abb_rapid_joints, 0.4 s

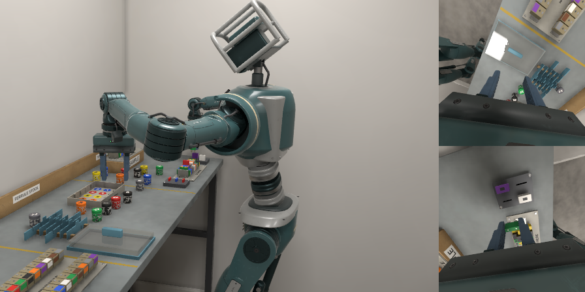R joints 94 71 -106 77 -86 78 -93, 470 -503 971, 2 0 -100, -99 -16 -2, 28. L joints 125 87 -115 125 -82 98 -26, 327 370 1080, -1 0 -100, 90 43 -1, 50. Torso joints 458. Base. Camera -358 1384 1457, 34 -91 -23, -93 -35 4
T_ROB_R: MoveAbsJ [94.2,70.5,-106.0,77.2,-85.7,77.7,-93.2], vmax, fine, tool0;
T_ROB_R: g_MoveTo 27.6;
T_ROB_L: MoveAbsJ [125.3,86.9,-115.0,125.0,-82.3,98.1,-26.4], vmax, fine, tool0;
T_ROB_L: g_MoveTo 49.8;
Set_torso [458.4];
Set_base [0.0,0.0,0.0];

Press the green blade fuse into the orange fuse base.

T_ROB_R: MoveAbsJ [95.4,72.1,-106.2,99.1,-89.7,78.0,-72.8], vmax, fine, tool0;
T_ROB_R: g_MoveTo 14.6;
T_ROB_L: MoveAbsJ [125.7,86.9,-115.3,125.0,-82.3,98.0,-26.3], vmax, fine, tool0;
Set_base [0.1,0.1,0.0];
